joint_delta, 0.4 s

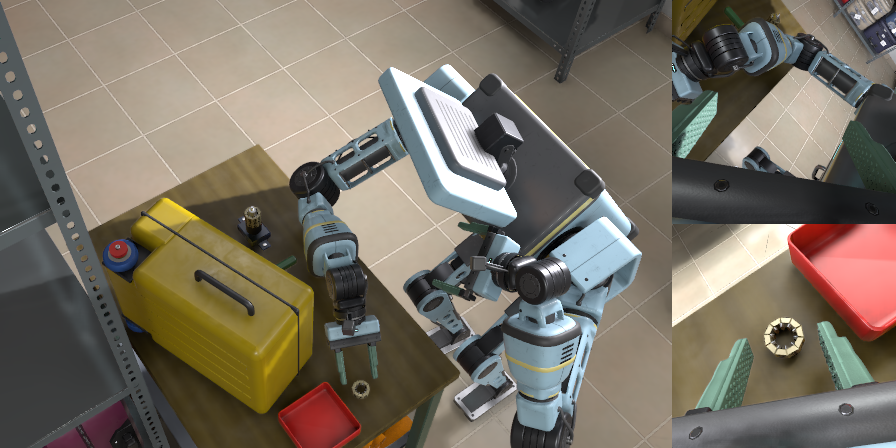R joints 97 17 -71 101 -122 57 7, 526 109 39, 24 69 -69, 94 -33 -1, 57. L joints 111 37 -13 136 -70 92 54, 342 116 376, 20 -81 -55, -77 -47 42, 110. Torso joints 244. Base. Camera 1002 672 1630, -33 -48 -82, -85 53 4

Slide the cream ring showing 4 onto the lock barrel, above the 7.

R487473489456495473474500 B500500500
